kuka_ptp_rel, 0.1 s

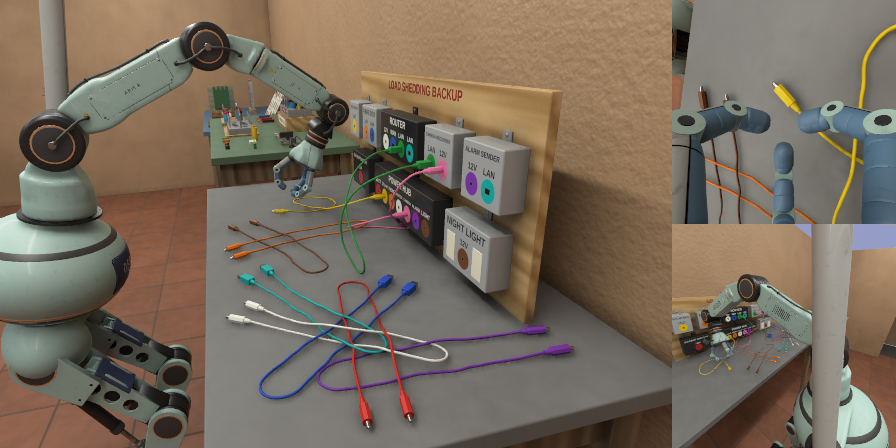R joints -8 47 68 6 85 14, 469 107 60, -51 6 -86, 85 -11 -51, 27, tips 0 -21 133, 19 11 133, -19 11 132. Torso joints 223. Base. Camera 302 -1107 424, 22 91 -35, 97 -25 -4

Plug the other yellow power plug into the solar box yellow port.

PTP_REL {A1 0.87, A2 0.42, A3 -0.24, A4 1.56, A5 -0.01, A6 1.61}
GRIP(27.1)
